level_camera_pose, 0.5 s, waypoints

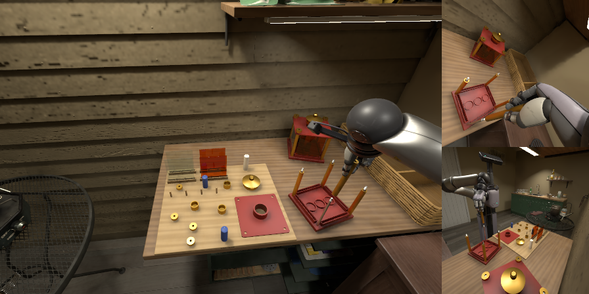R 303 335 344, -1 100 1, 77 0 64, 4, tips 12 30 105, 20 44 105, 5 50 106, -8 36 48. Base. Camera 593, 0 61 79, 100 0 0
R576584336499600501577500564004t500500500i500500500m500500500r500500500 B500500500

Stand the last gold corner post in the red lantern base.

R576586336500600500577500564000t499508497i500498500m500493497
